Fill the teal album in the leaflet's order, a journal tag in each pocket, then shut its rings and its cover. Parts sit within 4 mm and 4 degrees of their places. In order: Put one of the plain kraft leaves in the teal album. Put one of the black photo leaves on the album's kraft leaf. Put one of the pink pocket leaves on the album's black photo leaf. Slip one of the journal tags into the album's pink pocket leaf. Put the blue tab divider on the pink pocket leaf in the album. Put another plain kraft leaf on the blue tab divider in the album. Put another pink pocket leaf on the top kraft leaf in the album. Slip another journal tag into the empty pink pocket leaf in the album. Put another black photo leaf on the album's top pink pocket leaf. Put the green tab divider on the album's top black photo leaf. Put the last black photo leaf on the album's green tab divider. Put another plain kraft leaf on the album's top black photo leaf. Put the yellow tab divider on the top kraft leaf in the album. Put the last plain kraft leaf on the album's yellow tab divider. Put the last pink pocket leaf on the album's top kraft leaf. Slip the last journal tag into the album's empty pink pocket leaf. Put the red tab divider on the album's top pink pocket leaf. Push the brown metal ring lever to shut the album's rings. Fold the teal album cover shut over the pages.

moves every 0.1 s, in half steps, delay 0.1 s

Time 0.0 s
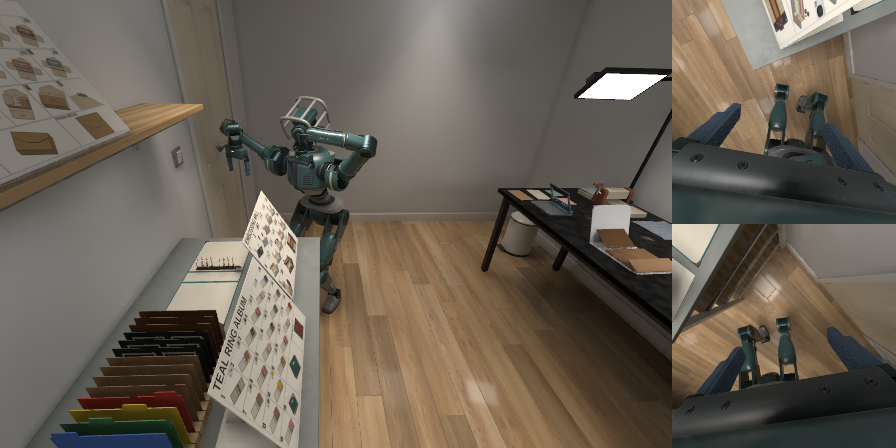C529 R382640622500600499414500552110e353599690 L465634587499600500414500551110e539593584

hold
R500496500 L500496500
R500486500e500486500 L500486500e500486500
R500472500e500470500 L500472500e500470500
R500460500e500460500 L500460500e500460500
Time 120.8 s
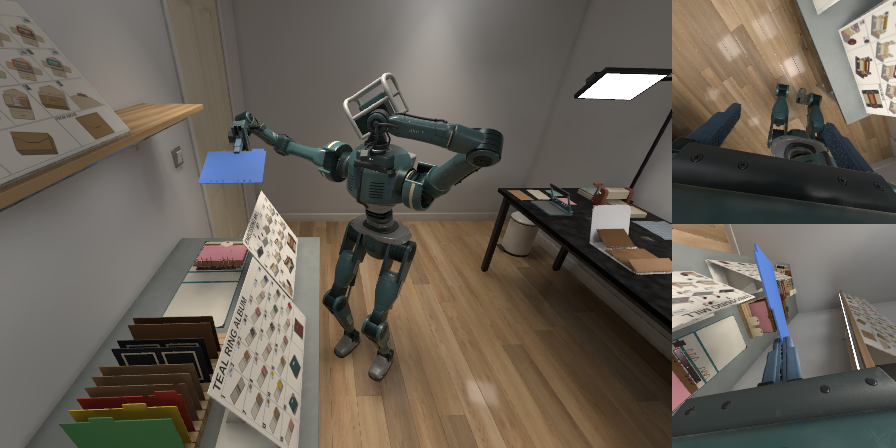C529 R414584525506535406503406465000e440606632 L533598474499600500424500565110e606557457

hold
B500500500
E509500
E533499
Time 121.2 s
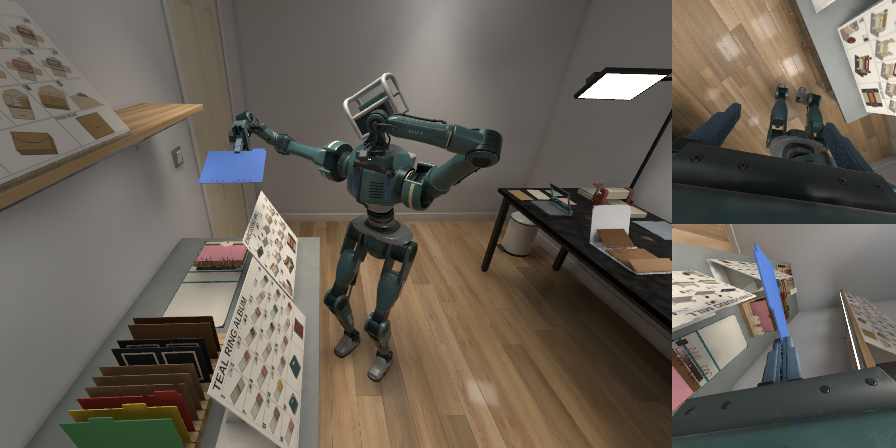C529 R414584525506535407503406465000e440606633 L533599474499600500424499565110e606557457

E567499
E600499
E623499
E631499
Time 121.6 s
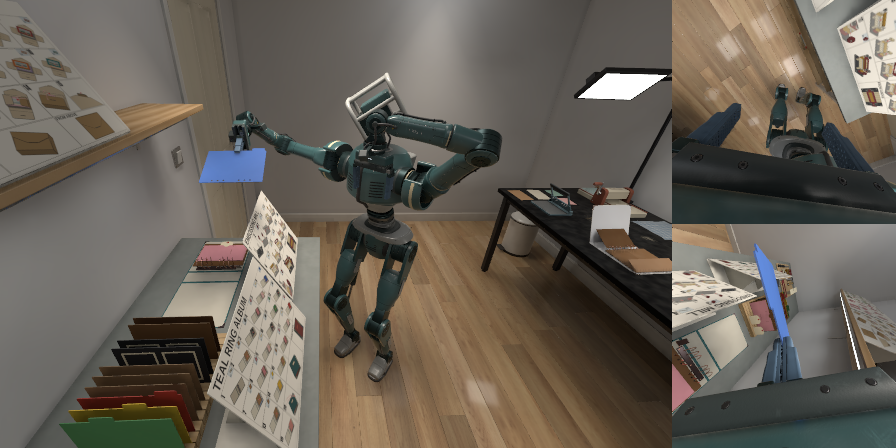C529 R414584525506535407503406465000e440606633 L533599474499600500424499565110e606557458

E623499
E600499
E565500
hold
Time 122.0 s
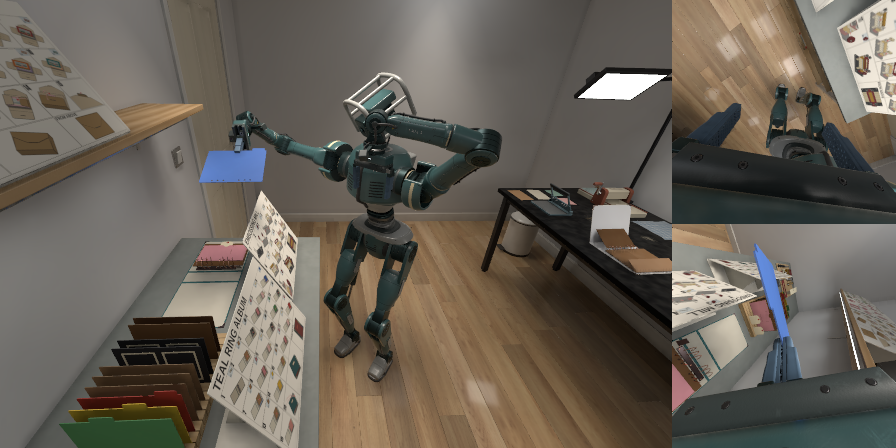C529 R414584525506535407503406465000e440606633 L533599474499600500424499565110e606557458

hold
hold
hold
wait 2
R492510507
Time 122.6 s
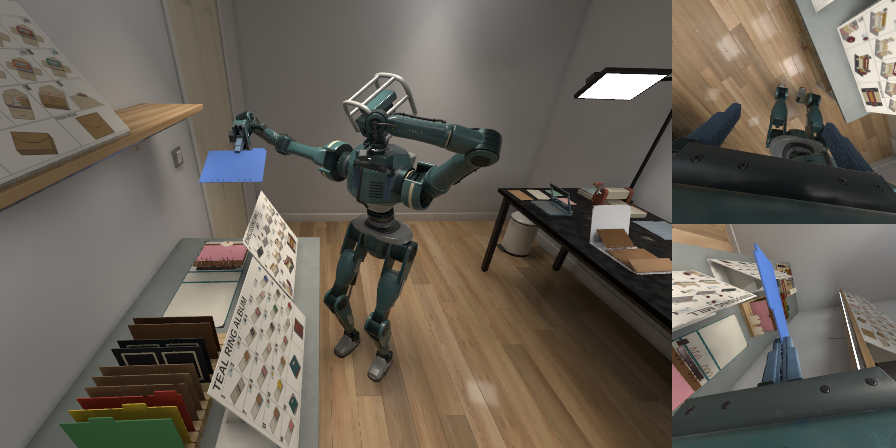C529 R414584525506535407503406465000e440606633 L533599474499600500424499565110e606557458

R482524513
R465544522
R452558528
R444570535
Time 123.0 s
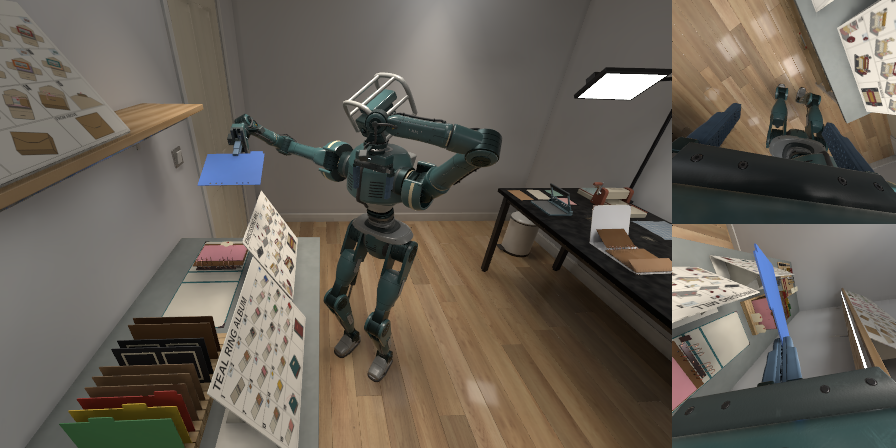C529 R409591528506535407502406465000e442608636 L533599474499600500424499565110e606557458

R441572536
R440576538
R441576536
R440576538
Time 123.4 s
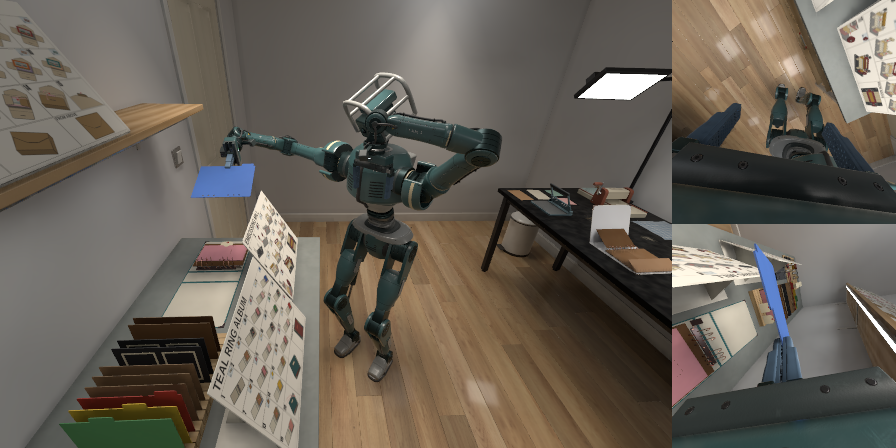C529 R396607536506535407502406465000e444609639 L533599474499600500424499565110e606557458

R441574536
R444578535
R449580531
R461584524
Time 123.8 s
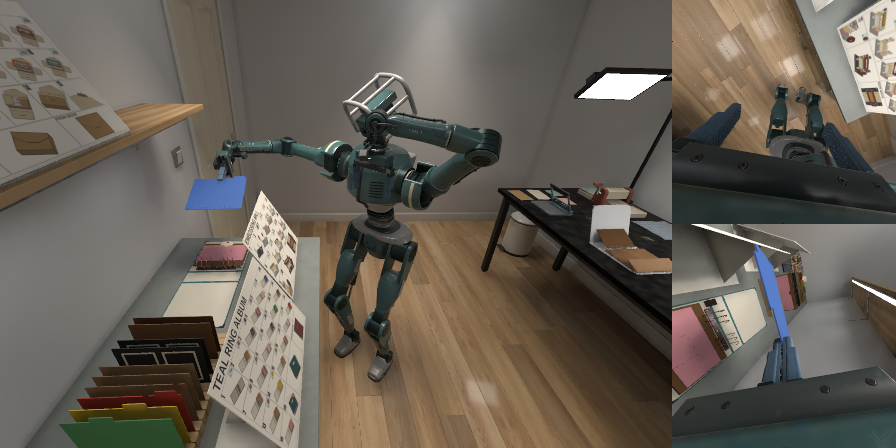C529 R383624544506535407502406465000e442610636 L533599474499600500424499565110e606557458

R475590516
R488596509
R496600503
R500602500500502500500
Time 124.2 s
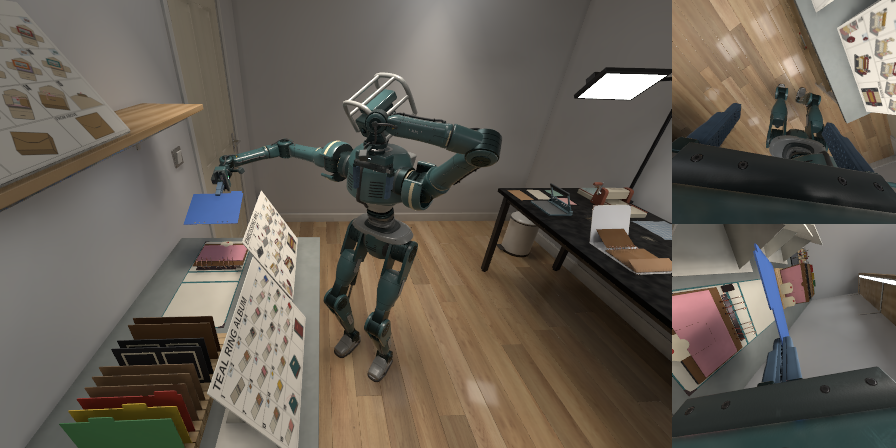C529 R379644547506535407502406465000e440611633 L533599474499600500424499565110e606557458

R500604500
R500598500
R500588500499500502500
R500568500e485514473
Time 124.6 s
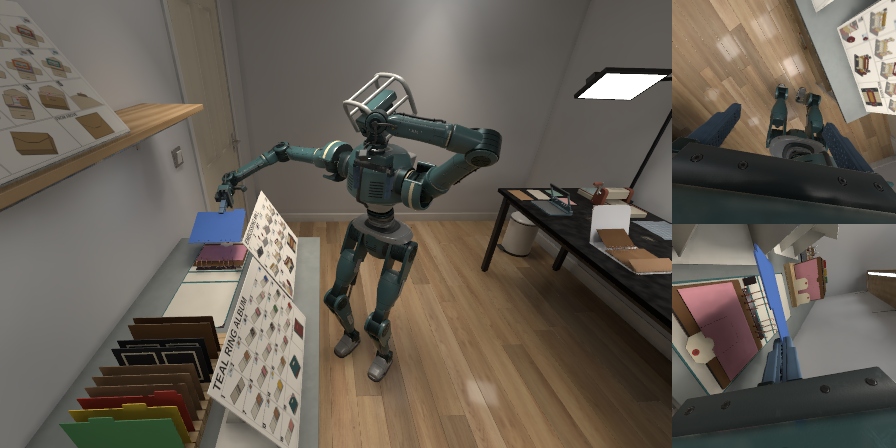C529 R379665547505535406502406465000e437616628 L533599474499600500424499565110e606557458

R500544500e488508480
R500518500
hold
hold
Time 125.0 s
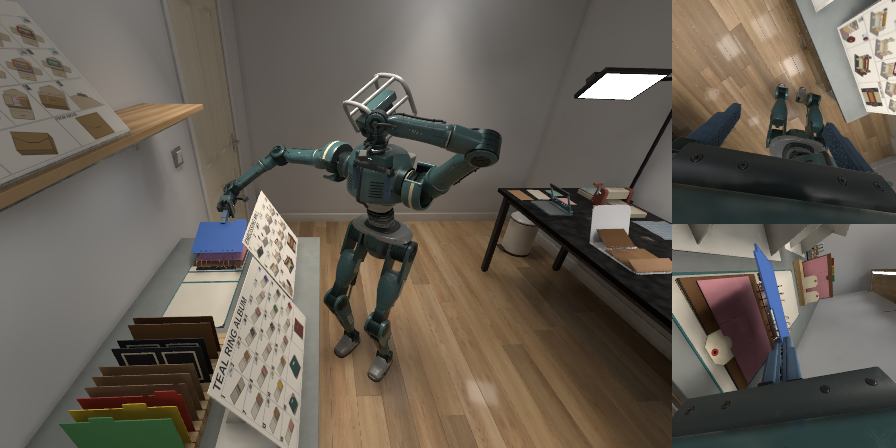C529 R379674547505535406503406465000e435617625 L533599474499600500424499565110e606558458

R500500500
hold
R500504496
R499506493503502499500
R499512490
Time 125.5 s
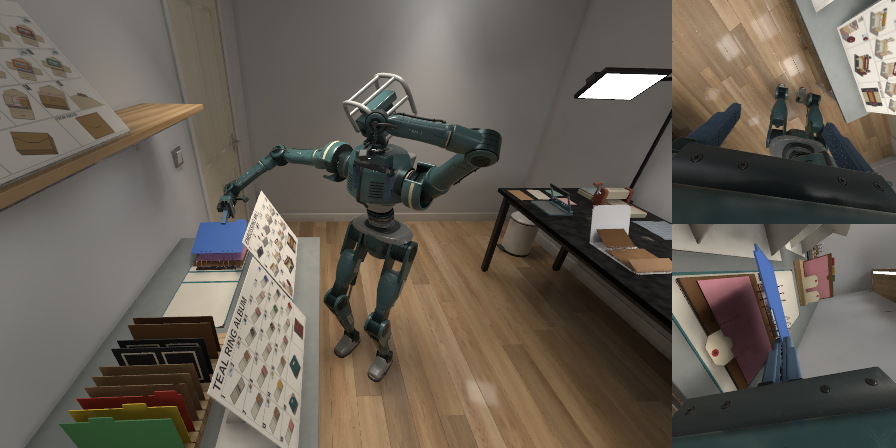C529 R378674546505536407502407465000e435617625 L533599474499600500424499565110e606558458

R499516490503502499500
R500518491
R500520496
R501522498
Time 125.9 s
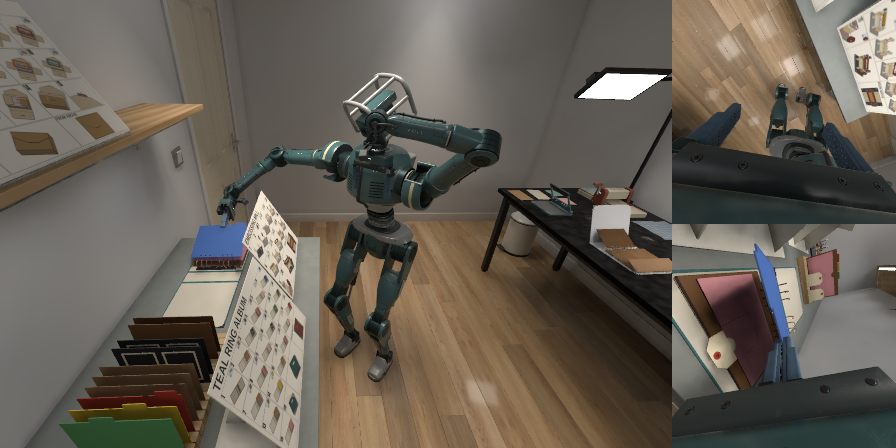C529 R378678544504537407502407463000e434618623 L533599474499600500424499565110e606558458

R500524500
R500526500
R500526500
R500522500
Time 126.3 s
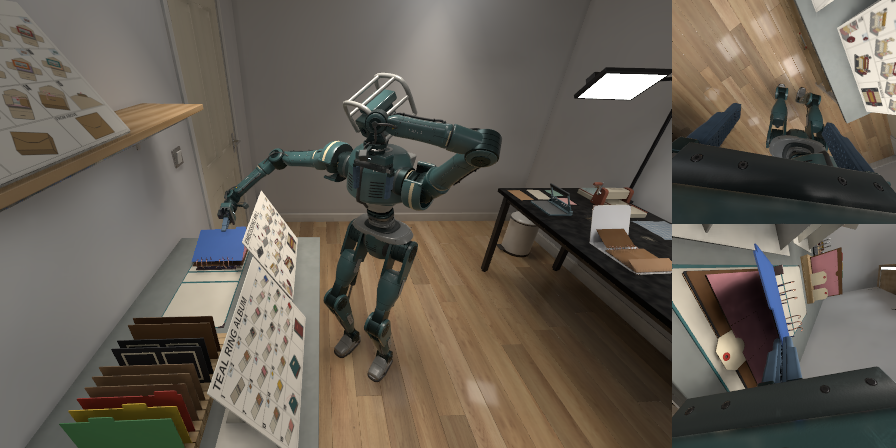C529 R378684544504537407502407464000e433621620 L533599474499600500424499565110e606558458

R500516500
hold
hold
hold
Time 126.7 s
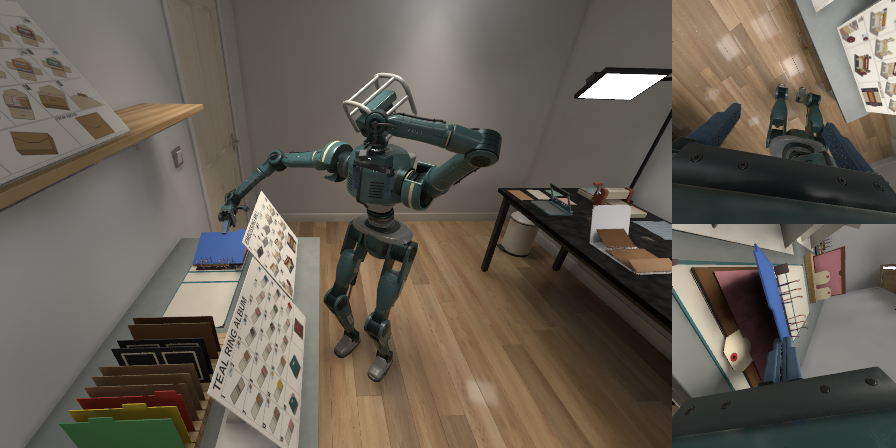C529 R378686544504537407501407463000e433622619 L533599474499600500424499565110e606558458

R500500500500500500512
hold
hold
hold
R500504500502500501500
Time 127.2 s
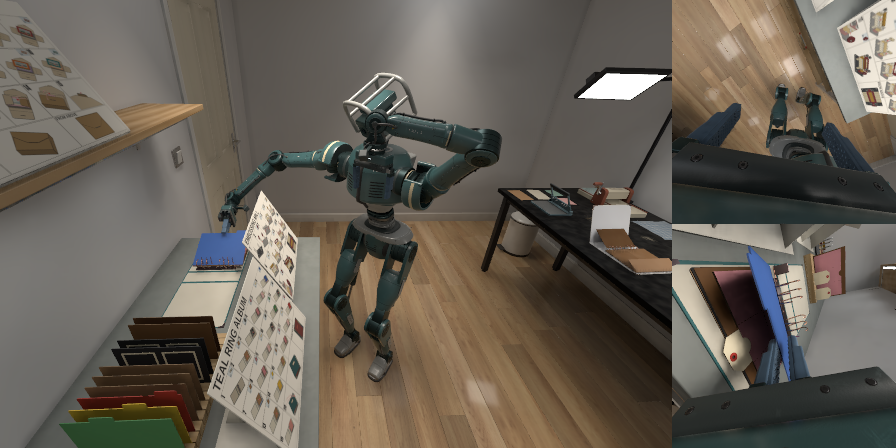C529 R378686544504537407502407463012e433622619 L533599474499600500424499565110e606558458

R499512502504500500500
R499524506509500500500
R500536512512500502500
R500536521512500502500
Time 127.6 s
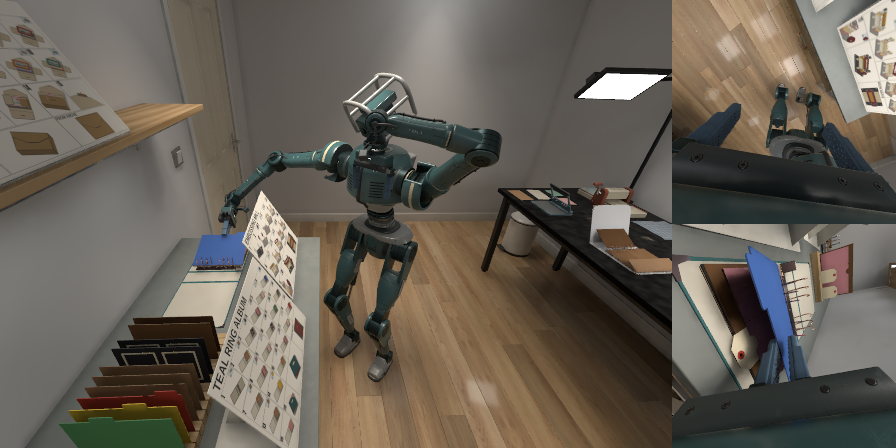C529 R378690545504542409502409458012e433623618 L533599474499600500424499565110e606558458

R500526530509500500500
R498506537505500498500
R497484539
R498460533502500501500
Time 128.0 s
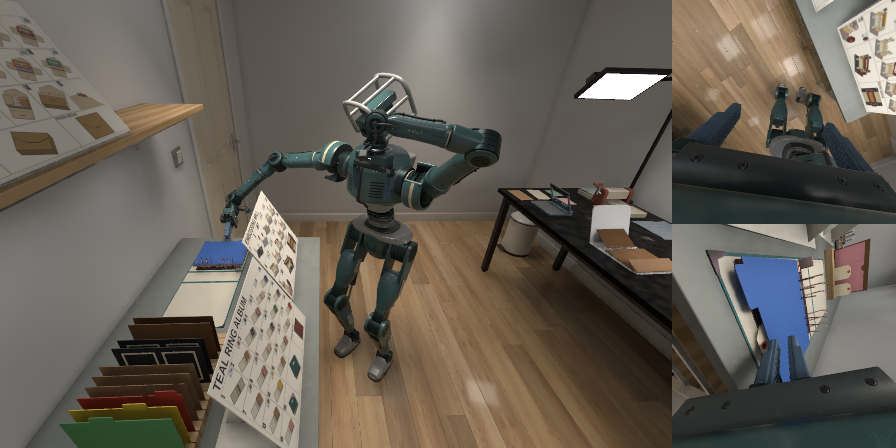C529 R378692553504546411502411454012e433622620 L533599474499600500424499565110e606558458

R499438522501498503500
R500426516504494509500
R501426514508488518500
R501434519515480531500
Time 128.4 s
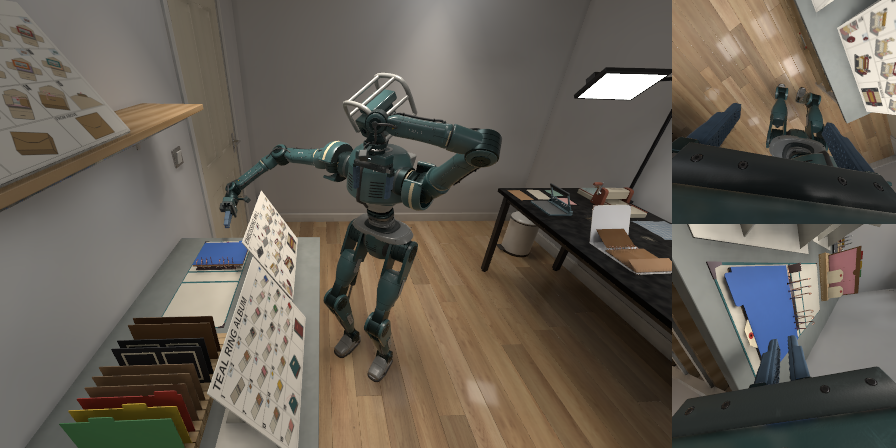C529 R378678557504550413511414451012e437615629 L533599474499600500424499565110e606558458

R502446526520470543500
R500452530523464549500
R499452531523462549500
R500452532525460546500
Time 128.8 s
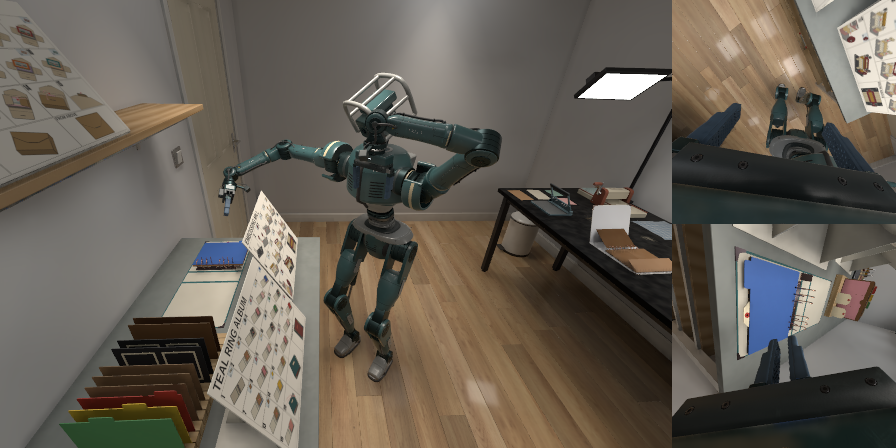C529 R378666563504564423551433446012e442612636 L533599474499600500424500565110e606558458

R500452532525456546500
R500452532524454543500
R500454532524452539500
R499452531525450537500
